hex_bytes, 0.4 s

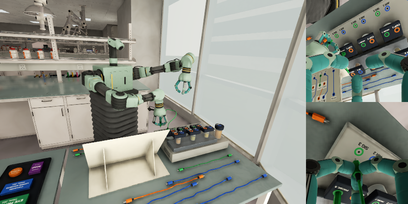R 77 528 997, 12 99 5, 88 -14 45, 8, tips 0 -12 132, 11 6 131, -10 5 131. L 223 290 1041, -8 100 -4, 91 9 40, 30, tips 0 23 133, 20 -12 132, -20 -11 133. Base. Camera 658, 1 33 94, 100 -4 0

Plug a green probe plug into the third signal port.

7FC85087980980A803FFF8008037F1800800800801810800800800800800800800C98800800800800800800800800800800800800
